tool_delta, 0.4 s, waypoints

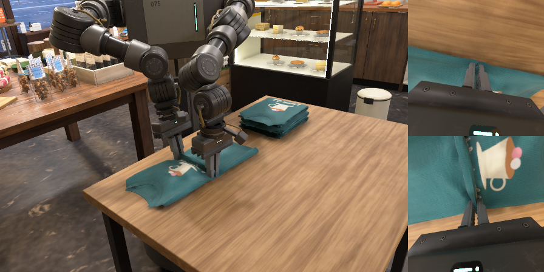R -106 491 884, 15 98 -15, -71 1 -71, 8. L -6 493 783, -5 100 5, -72 0 -70, 8. Camera 509, -3 44 90, 100 6 0

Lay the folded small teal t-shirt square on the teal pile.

R500503502500500500501 L500503502500500500501
